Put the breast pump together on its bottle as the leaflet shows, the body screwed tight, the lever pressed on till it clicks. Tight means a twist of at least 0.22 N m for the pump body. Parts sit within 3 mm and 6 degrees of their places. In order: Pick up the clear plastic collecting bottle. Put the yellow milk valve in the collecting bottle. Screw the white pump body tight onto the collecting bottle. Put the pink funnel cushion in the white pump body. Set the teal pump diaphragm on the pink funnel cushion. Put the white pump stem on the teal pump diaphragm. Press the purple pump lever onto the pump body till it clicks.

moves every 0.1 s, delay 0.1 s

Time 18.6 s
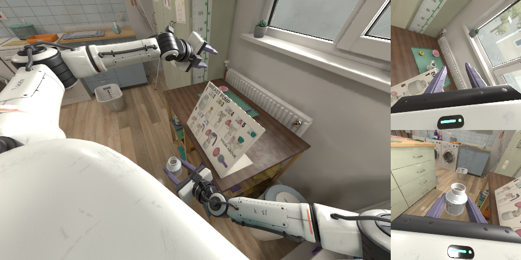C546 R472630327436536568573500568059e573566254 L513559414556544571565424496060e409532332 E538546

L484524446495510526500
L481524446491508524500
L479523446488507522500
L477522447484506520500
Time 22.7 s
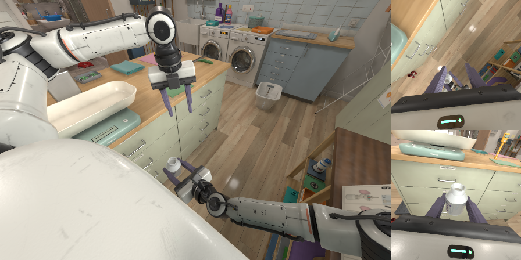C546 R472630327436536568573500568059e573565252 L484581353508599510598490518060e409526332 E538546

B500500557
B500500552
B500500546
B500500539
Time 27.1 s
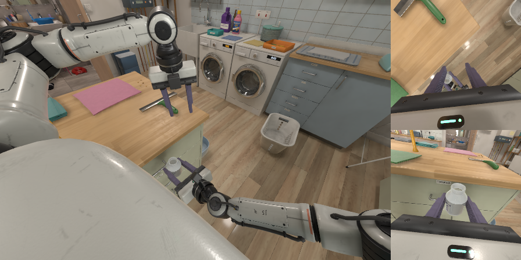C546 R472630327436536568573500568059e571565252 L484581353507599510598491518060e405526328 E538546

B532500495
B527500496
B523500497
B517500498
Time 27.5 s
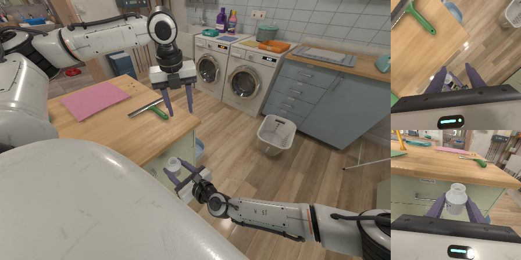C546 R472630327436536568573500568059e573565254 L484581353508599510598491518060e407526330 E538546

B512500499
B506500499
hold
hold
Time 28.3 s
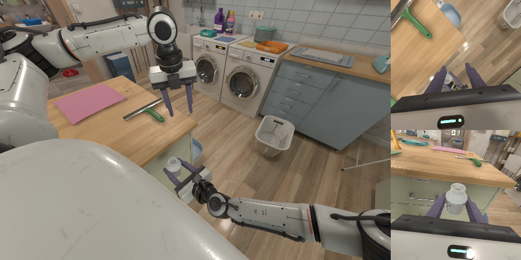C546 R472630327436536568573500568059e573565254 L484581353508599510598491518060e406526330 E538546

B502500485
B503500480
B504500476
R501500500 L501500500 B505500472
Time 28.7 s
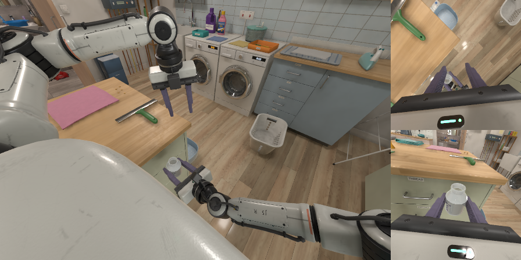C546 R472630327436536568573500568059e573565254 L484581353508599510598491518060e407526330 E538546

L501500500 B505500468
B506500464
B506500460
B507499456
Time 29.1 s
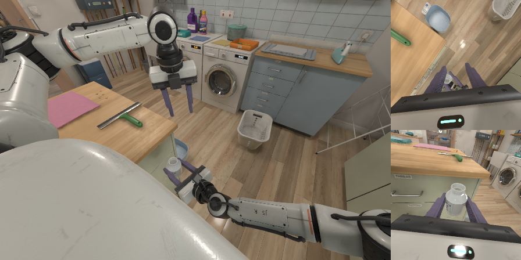C546 R472630327436536568573500568059e572565255 L484581353508599510598491518060e405526329 E538546

B507499452
R501500500 B508500449
B509500445
B509500442
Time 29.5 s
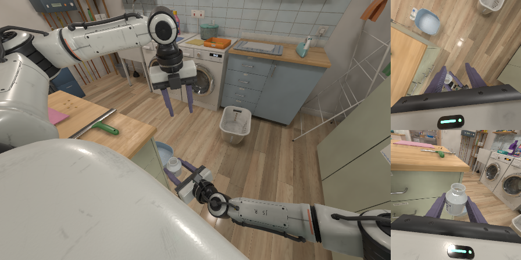C546 R472630327436536568573500568059e572565256 L484581353508599510598491518060e404526328 E538546

L501500500 B509499439
B510499436
B511499432
B511499430
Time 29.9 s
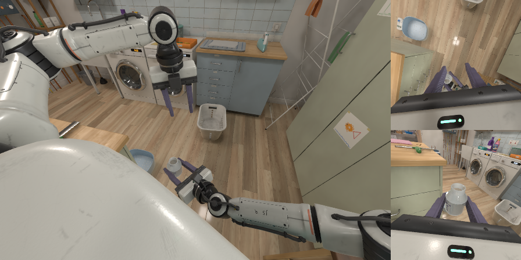C546 R472630327436536568573500568059e572565256 L484581353508599510598491518060e404526328 E538546

L501500500 B511499428
B512500426
B512500423
B512499421
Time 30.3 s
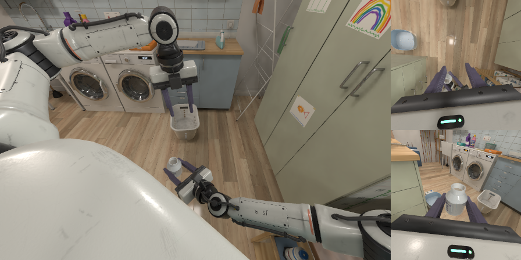C546 R472630327436536568573500568059e571565256 L485581353507599510598491518060e404526327 E538546

B513499420
B513499419
B513499418
B513499417
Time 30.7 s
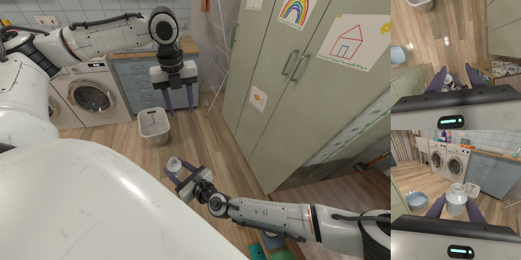C546 R472630327436536568573500568059e571565256 L485581353507599510598491518060e403526327 E538546

B513499416
R501500500 B513499415
B513499415
B513499416
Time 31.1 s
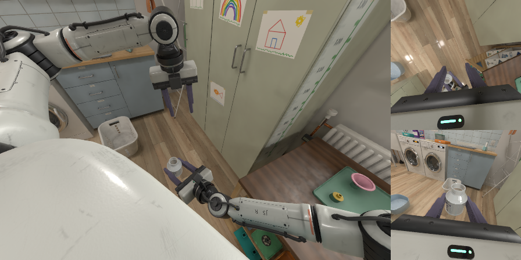C546 R473630327436536568573500568059e573565254 L485581353507599510598491518060e407526330 E538546

B513499416
B513499416
B513499417
B513499418
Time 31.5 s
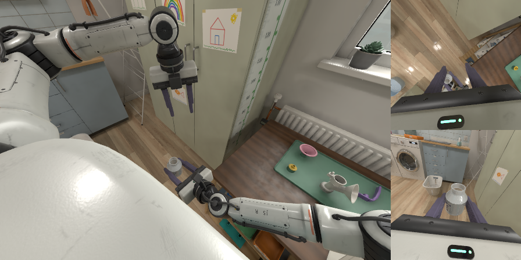C546 R473630327436536568573500568059e573565254 L485581353507599510598491518060e407526330 E538546

B513499419
B513499421
B512499422
B512499424
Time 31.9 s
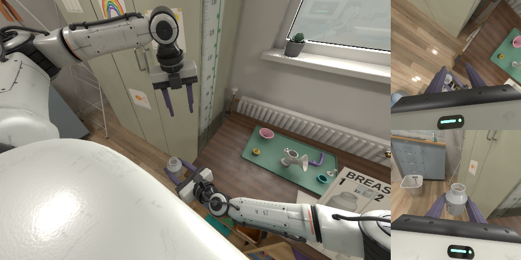C546 R473630327436536568573500568059e572565256 L485581353507599510598491518060e403526327 E538546

B511499426
B511499429
R499500500 B511500431
B511500434
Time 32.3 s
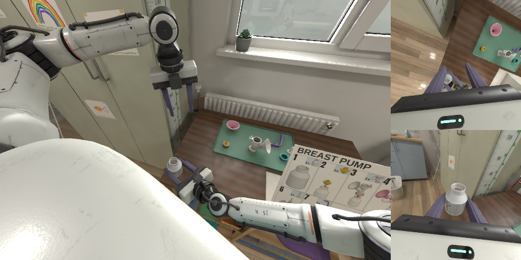C546 R473630327436536568573500568059e572565256 L485581353507599510598491518060e404526328 E538546

B510499437
B509499440
B509500443
L499500500 B508500446
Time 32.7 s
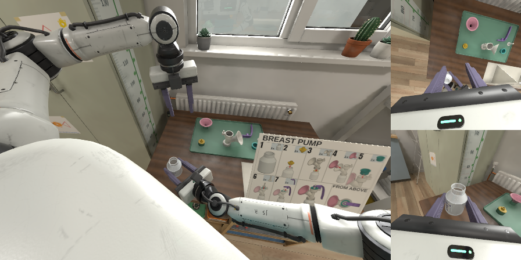C546 R472630327436536568573500568059e572566256 L485581353507599510598491518060e404526328 E538546

B508499450
B507499453
B507500457
B506500461
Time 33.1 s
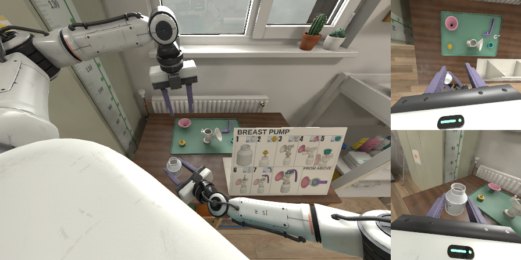C546 R472630327436536568573500568059e573566254 L484581353507599510598491518060e407526330 E538546

R499500500 L499500500 B505500466
B505500470
B504500474
B503500478
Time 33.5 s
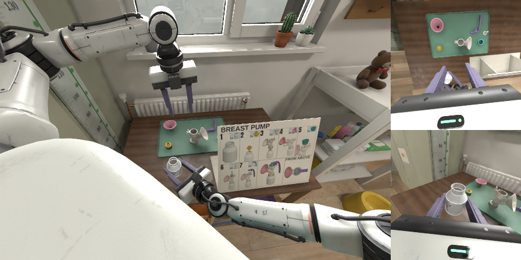C546 R472630327436536568573500568059e572566255 L484581353507599510598491518060e406526329 E538546

B503500482
R499500500 L499500500 B503500486
B502500491
B500500496
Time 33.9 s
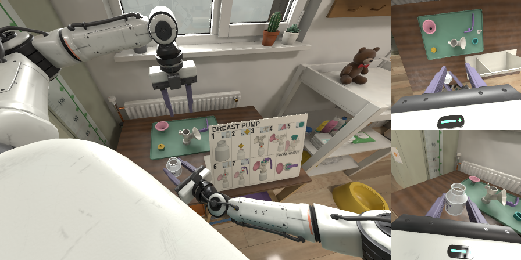C546 R472630327436536568573500568059e572565254 L484581353507599510598491518060e406526330 E538546

hold
hold
L500500500
hold
hold
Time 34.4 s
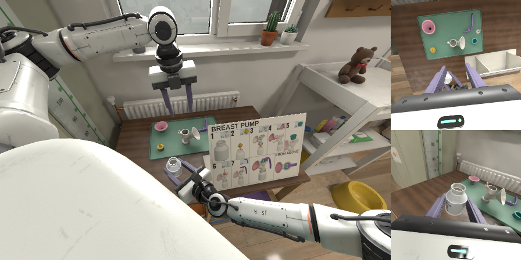C546 R472630327436536568573500568059e573566254 L484581353508599510598491518060e407526330 E538546

R499503500 L496506501499501500500
R499506500 L490515503498502501495
R497512501500499500500 L481527506496503502500
R496516502 L475537509494505502489
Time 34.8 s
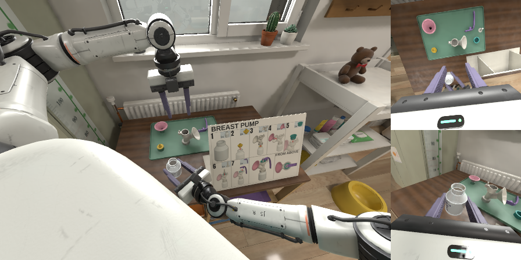C546 R471633327436536568573500569059e571569253 L480588355506600506599493515056e404529329 E538546

R496518501 L471543510494506502500
R496519501500499500500 L468546510494506502493
R496518501 L468547510493506502500
R498516501 L468547510493507502496
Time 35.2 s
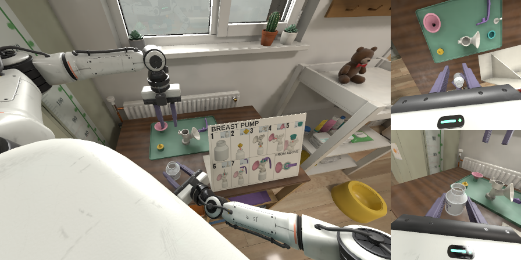C546 R470641328435536567572500570059e568577249 L466608359503600495600497507042e399534325 E538546

R499514500 L468546510493507502500
R499512500 L469545509494506502500
R500510500 L475539508495505501500
R501509500 L481532506497503501500e507504506
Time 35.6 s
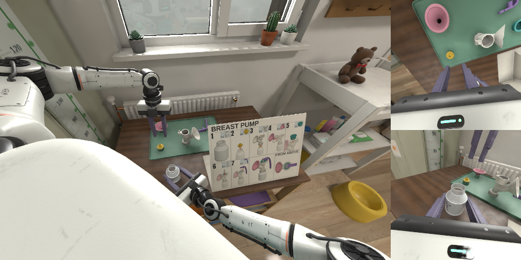C546 R469647328435536567572500570059e566583246 L453628363500599484600500497038e400538326 E538546

R501507500 L490523504499502501500e506501504
R500504500 L496515502500501500500
R500501500 L499510500
L500506500
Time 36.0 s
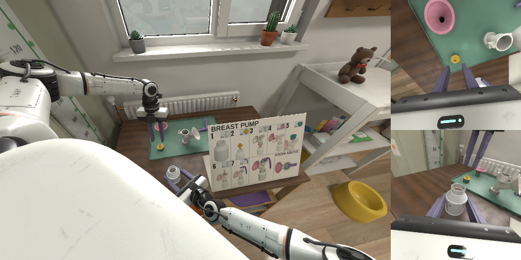C546 R469649328435536567572500570059e565585245 L450636364499598483600500495038e402539327 E538546

hold
hold
hold
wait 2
L500503501
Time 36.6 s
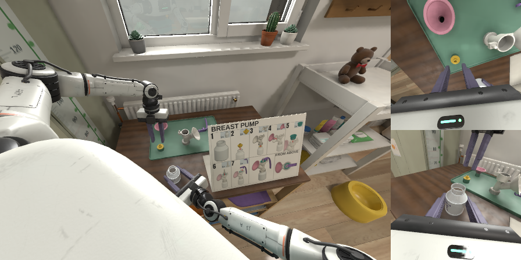C546 R469649328435536567572500570059e565585245 L450636364499599483600500495038e402539327 E538546

L500507501
L500512500
L500517500
L500519500
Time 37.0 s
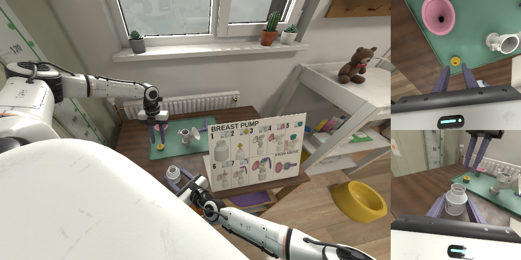C546 R469649328435536567572500570059e565585245 L450640364499598483600500495038e403539328 E538546

L500518500
L500513500
L500508501
L500504501
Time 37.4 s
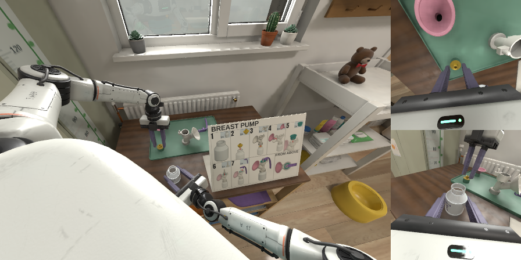C546 R469649328435536567572500570059e565585245 L450647364499599483600500495038e406542330 E538546

hold
hold
L500500500500500500473
hold
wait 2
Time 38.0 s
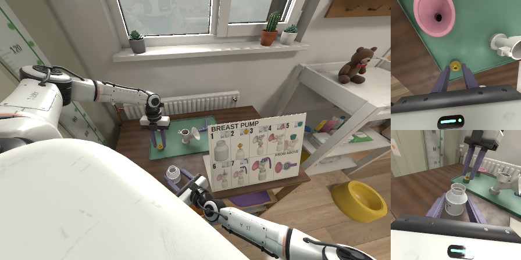C546 R469649328435536567572500570059e565585245 L450648364499599483600500495034e406542330 E538546

hold
L500500500500500500495
L500500500500500500495
L500500500500500500504
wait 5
L500496500
L500491500
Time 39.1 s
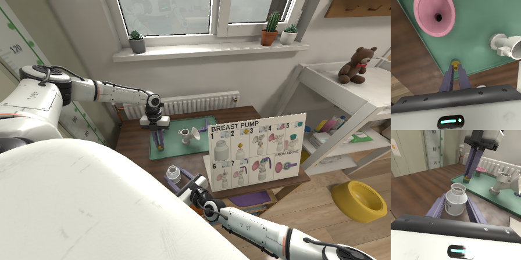C546 R469649328435536567572500570059e565585245 L450648364499599483600500495014e406542330 E538546

L500484500
L501478498
L505475492499501500500
L509476483499502500500
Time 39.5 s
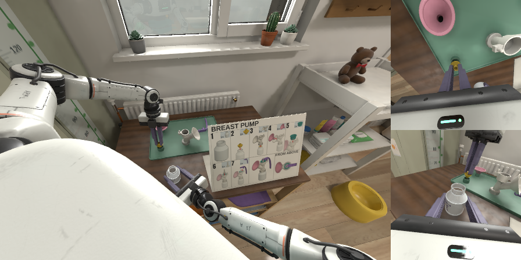C546 R469649328435536567572500570059e565585245 L450640363499599483600500495014e402539327 E538546

L515479471500503500500
L521481462500504500500
L525482456499505500500
L526483453499505500500e501496502
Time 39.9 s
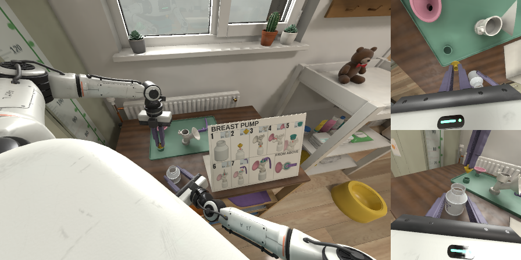C546 R469649328435536567572500570059e565585245 L457631352499599484600500491014e399538325 E538546

L526484453499505500500e504495504
L525485455499505500500e508497506
L521491462499504500500e509498508
L516497472499503500500
